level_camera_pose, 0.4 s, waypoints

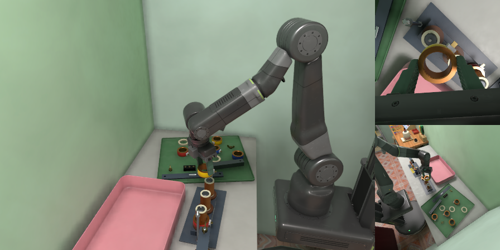R 49 604 791, 15 98 10, 53 1 -85, 54. Base. Camera 795, -1 48 88, 100 3 0
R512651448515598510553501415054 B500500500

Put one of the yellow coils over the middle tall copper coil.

R512663436515598509550500413044
